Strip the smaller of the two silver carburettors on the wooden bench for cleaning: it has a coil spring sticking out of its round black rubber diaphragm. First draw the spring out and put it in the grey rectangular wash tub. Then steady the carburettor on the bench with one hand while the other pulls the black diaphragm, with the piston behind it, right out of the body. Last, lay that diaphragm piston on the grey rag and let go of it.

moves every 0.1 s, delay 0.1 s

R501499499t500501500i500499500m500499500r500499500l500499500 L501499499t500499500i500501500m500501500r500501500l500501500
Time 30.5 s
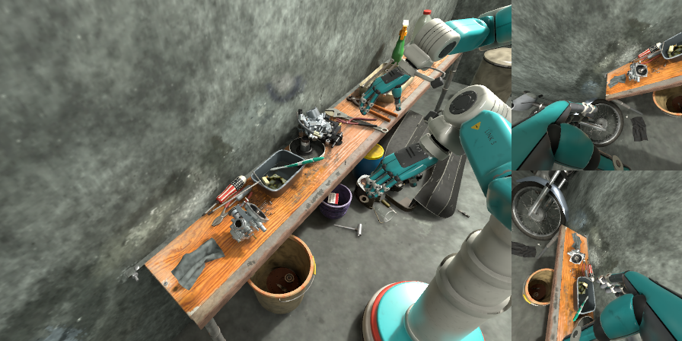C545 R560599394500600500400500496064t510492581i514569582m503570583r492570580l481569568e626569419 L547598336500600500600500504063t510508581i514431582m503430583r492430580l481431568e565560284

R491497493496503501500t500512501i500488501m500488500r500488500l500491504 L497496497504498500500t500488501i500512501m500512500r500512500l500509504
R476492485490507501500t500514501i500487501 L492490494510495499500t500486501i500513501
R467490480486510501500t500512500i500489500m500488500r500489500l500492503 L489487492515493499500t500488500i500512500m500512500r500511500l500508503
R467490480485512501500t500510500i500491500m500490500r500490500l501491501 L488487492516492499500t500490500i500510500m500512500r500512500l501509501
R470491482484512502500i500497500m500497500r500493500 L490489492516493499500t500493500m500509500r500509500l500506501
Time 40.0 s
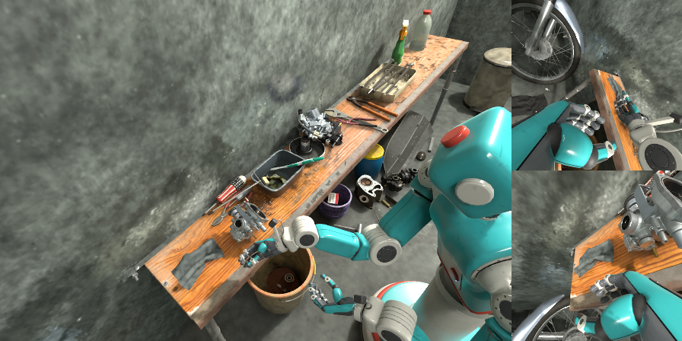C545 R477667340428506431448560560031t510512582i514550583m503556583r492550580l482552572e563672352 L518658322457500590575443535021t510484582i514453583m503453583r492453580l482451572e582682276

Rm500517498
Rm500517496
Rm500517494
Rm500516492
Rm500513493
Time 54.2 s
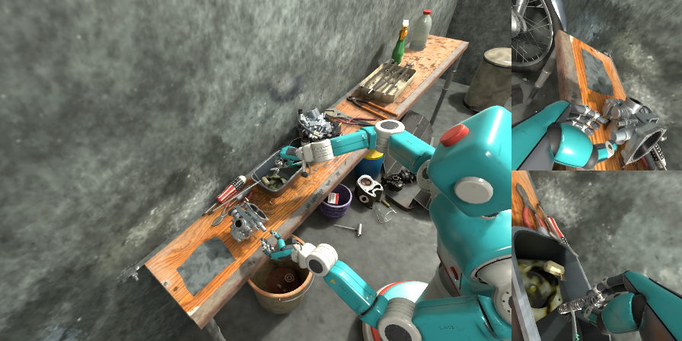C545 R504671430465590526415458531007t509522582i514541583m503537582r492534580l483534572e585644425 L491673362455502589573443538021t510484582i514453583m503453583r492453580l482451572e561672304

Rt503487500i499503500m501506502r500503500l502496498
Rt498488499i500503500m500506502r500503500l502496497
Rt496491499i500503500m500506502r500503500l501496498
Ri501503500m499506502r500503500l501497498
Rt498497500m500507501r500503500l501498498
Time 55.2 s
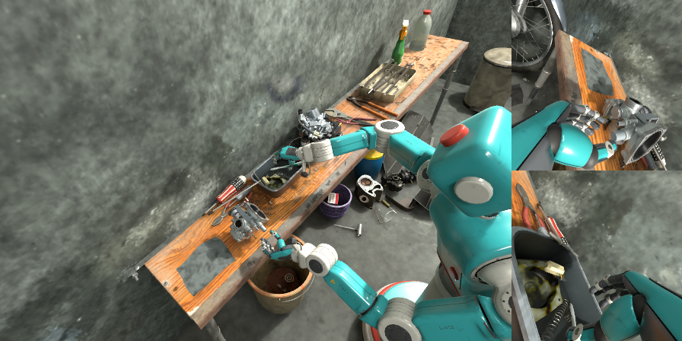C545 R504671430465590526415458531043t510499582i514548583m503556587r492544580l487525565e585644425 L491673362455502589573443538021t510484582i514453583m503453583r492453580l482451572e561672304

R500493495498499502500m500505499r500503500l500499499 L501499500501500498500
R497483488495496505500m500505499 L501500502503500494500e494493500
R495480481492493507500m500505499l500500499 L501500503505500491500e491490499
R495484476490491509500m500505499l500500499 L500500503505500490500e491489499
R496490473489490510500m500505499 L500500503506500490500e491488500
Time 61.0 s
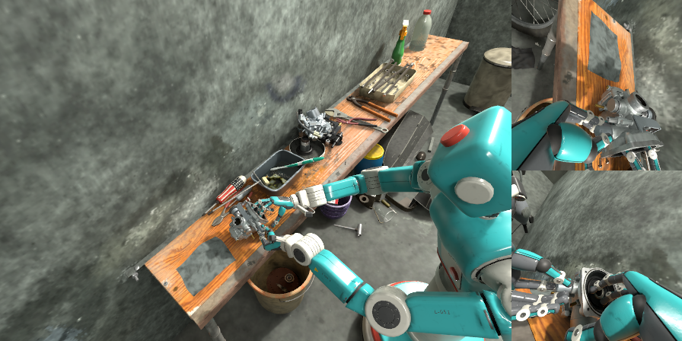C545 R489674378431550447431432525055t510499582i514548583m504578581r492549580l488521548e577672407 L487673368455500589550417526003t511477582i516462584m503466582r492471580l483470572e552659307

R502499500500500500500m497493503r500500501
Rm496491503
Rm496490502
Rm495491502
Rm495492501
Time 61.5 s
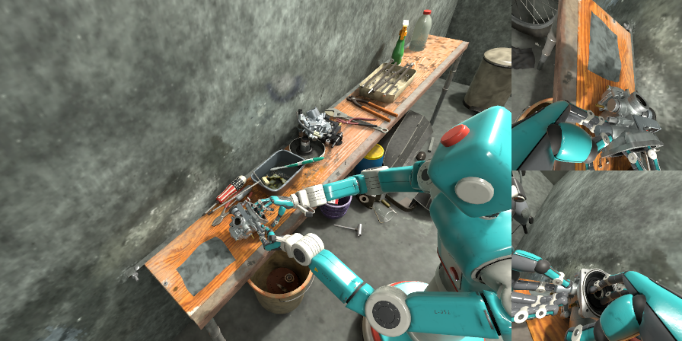C545 R490674378431550447432431525054t510499582i514548583m503576582r492549581l488521548e577672407 L487673368455500589550417526003t511477582i516462584m504466582r492471580l483470572e552659307

R501501499i500499500m496494501
Ri500495501m498507498r500493500
Rm499510496r499493500
Ri500495500m502512495r499493500
Ri500492499m503510495r499493500 Lt504473484i496526486m500505497
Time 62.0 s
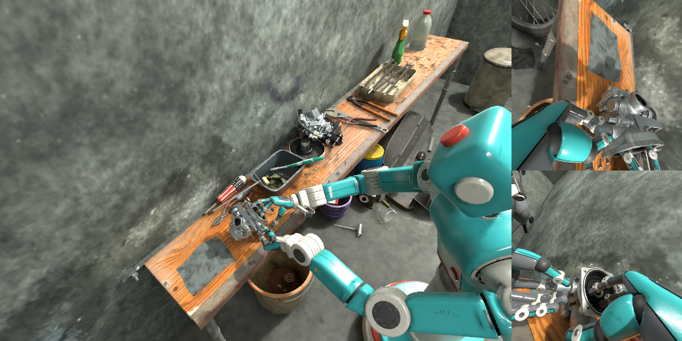C545 R490674378431550448431432525054t510498582i514543584m500581581r491543581l488521548e577672407 L487674368455500589550417526002t511477582i516462584m504466582r492471580l483470572e552659307

Ri500492499m505510495r500493500
Ri500493498m506511494r500493499
Ri499490496m507511493r501492498
Rm507511493r501493498
Ri499492497
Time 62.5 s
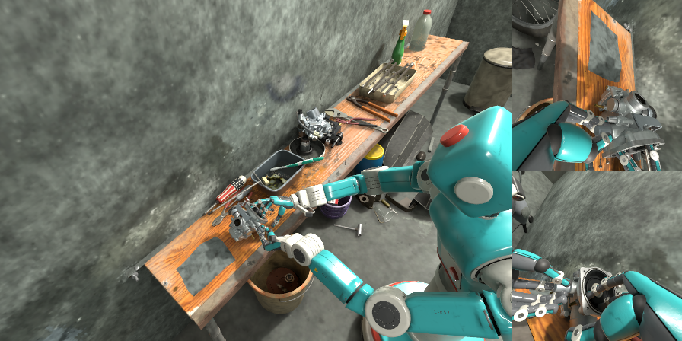C545 R490674378431550448431432525051t510499582i514538583m503581581r490541582l488521548e577672407 L487674368455500589550417526002t511477582i516462584m504466582r492471580l483470572e552659307

Ri500493498m505511493
Rm502511493
Rm500512494
Rm498511494
R502499499500500500500m495511494
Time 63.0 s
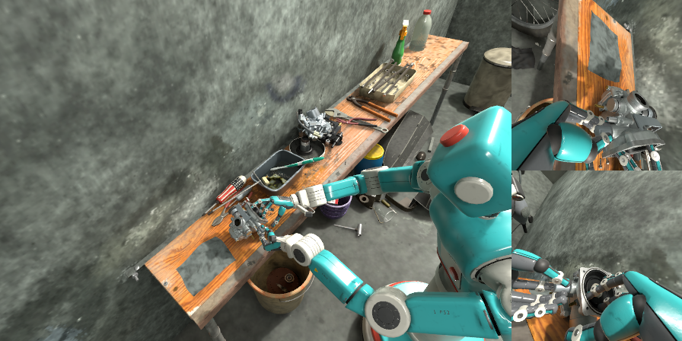C545 R490674378431550448431432525051t510499582i514538583m504581581r490540582l488521548e577672407 L487674368455500589550417526002t511476582i516462584m504466582r492471580l483470572e552659307

R504498500m494511494
R506496501m493511493
R507494502
R508494502m496511493r501495499 Lt503473485i496527485m500504498
R506496501m500512494
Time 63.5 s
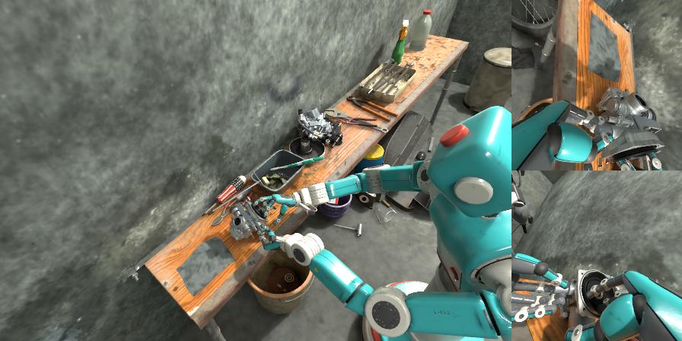C545 R491673379431550448431432525051t510499582i514538584m499580581r491538581l488521548e579672408 L487673368455500589550417525002t511477582i516462584m504466582r492471580l483470572e552659307

Rm505512494
Rm508512494r500495499
Rm508511493
Rm508511493r501493498
R502498499501501500500m505511494
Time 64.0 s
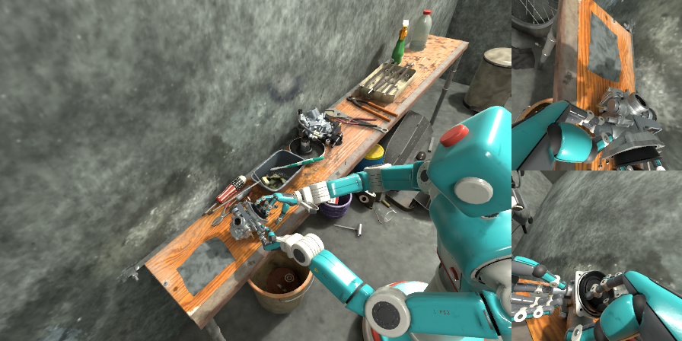C545 R492672379431550448431432525050t510499582i514537583m505580581r490540583l488521548e580672409 L487673368455500589550417525002t511477582i516462584m503466582r492471580l483470572e552659307

R502498499502502500500i500495498m501511494
R502499499502503500500m496512494
R502499499502504500500i500497499m492512494
R502499499502503500500m492511494
Rm491511494
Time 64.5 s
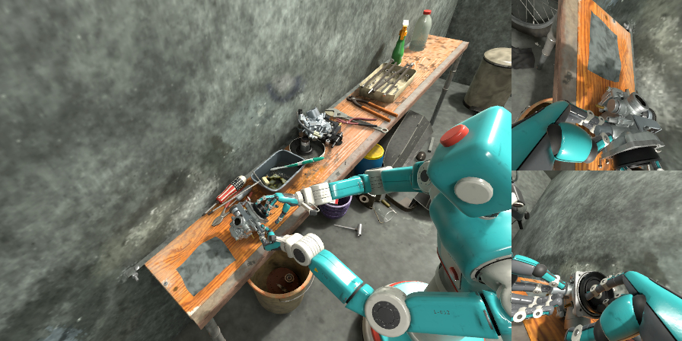C545 R493672379429552453433431527050t510499582i515538583m502579582r490538583l488521548e580673407 L487673368455500589550417525002t511477582i516462584m503466582r492471580l483470572e552659307

Ri499495498m494511494r501495499
Ri499494498m499512494
R501499500m504512494r500496499
Rt500505500m508512494 Li496528484m500503499
Rt500516500m508512494
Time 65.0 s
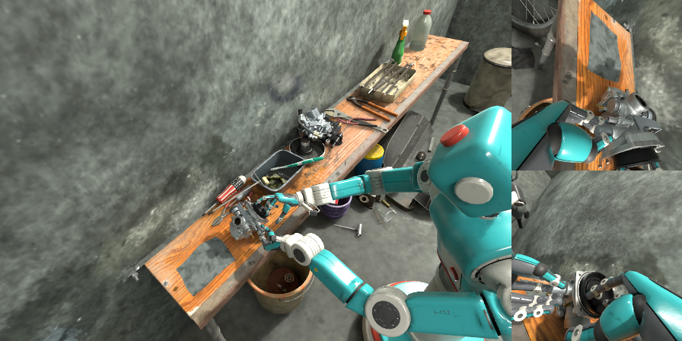C545 R493672380428552453433431527050t510499582i514538583m501579582r490538583l488521548e580673407 L487673368455500589550417525002t511477582i516462584m503467582r492471580l483470572e552659307

Rt499523500i500496498m509511493r501495499 L502499499
Rt500519500i500497499m506511494r501494499
Rt501516499i500498500m501512494
Ri500500501m496512494r502492498
Rm492512494
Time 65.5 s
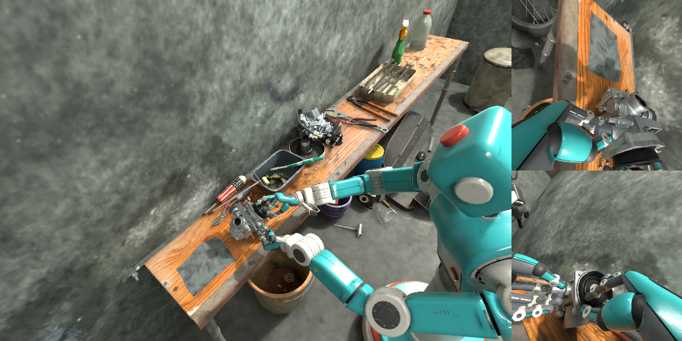C545 R493672380428552453433431527024t510524582i514536583m506579582r489540584l488521548e580673407 L487673368455500589550417525002t511477582i515462584m503467582r492471580l483470572e552659307

Rt500504499m491511494
Rt500506498i500497499m492511494r501494498
Rt500507497m496511494r501495499
Rt499507496m501512494
Rt499507496i499495498m506512494r501496499
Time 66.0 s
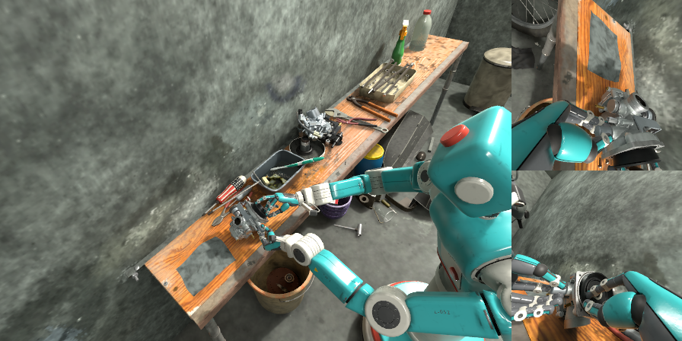C545 R493672379429552453433431526020t511529581i515539584m498579582r489538584l488521548e580673407 L487673368455500589550417525002t511477582i515462584m503467582r492471580l483470572e552658307

Rt498504498m508512494
Rt499501499i499494498m508511494r501494498
Rt501486502i501501500m508510493r500499500
Rt505483502i501502501m505509494r501498500
Rt504482502m500509494
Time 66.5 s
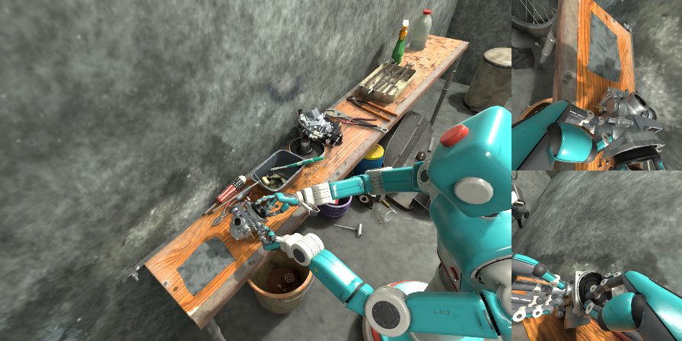C545 R493672380428552453433431527028t510525581i514538583m508585579r489540585l488521548e580673407 L487674368455500589550417525002t511477582i515462584m503467582r492471580l483470572e552659307

R501499499t499487500i500499500m495501499r500499500
Rt497494500i500499499m494497502
Rt497499500m496496503
Rm498496503
hold
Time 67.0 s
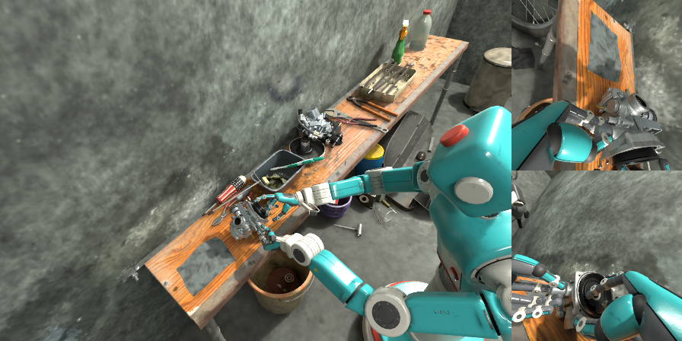C545 R493672380428552453433431527043t510510582i515539583m503587578r489539585l488521548e580673407 L487674368455500589550417525002t511477582i515462584m503467582r492471580l483470572e552659307

Lt504474486m500503498
Rm499498501
hold
Rm500499500
hold
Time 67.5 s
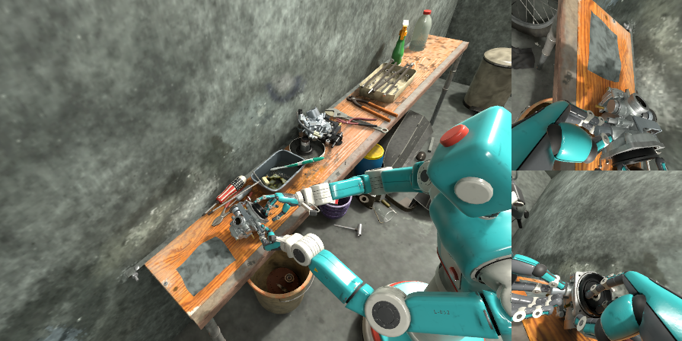C545 R493672380428552453433431527041t510511582i515539583m502585580r489539585l488521548e580673407 L487673368455500589550417525002t510477582i515463584m502466582r492471580l483470572e552659307

R501498500500501500500
R501495501500502497500
R502493502500503494500
Rt500501500m500501500
R502497500500501498500t500502500
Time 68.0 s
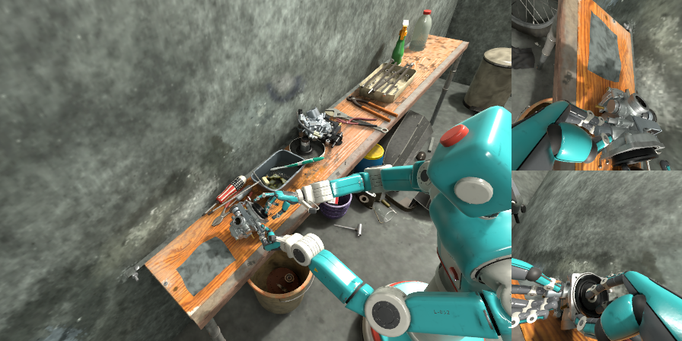C545 R493670380430556455430435529041t510511582i515539583m503584579r489539585l488521548e580672408 L487673368455500589550417525002t510477582i515463584m502466582r492471580l483470572e552659307

hold
Rt500502500
Rt500501500m500502498r500501500
Rt500501500i499505500m500506497r502505500
Ri499506500m500505497
Ri499510501r502505500
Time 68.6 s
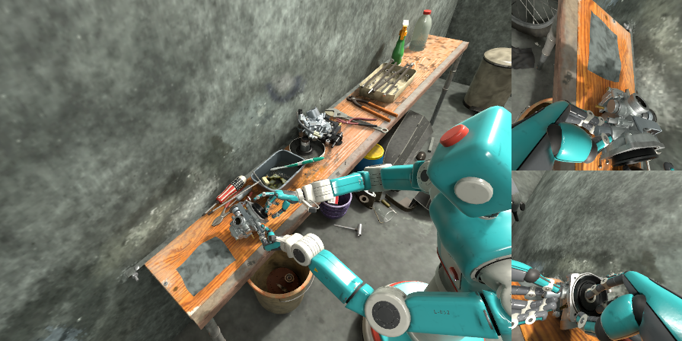C545 R493670380430556456430435529041t510513582i514540583m502588578r490540585l488521548e580671409 L487673368455500589550417525002t510477582i515463584m502466582r492471580l483470572e552659307

Ri500510501r502509501
Ri500510501r501510501
Ri501510500r500509500
Ri501510499r500506499
Ri501510498r500506499
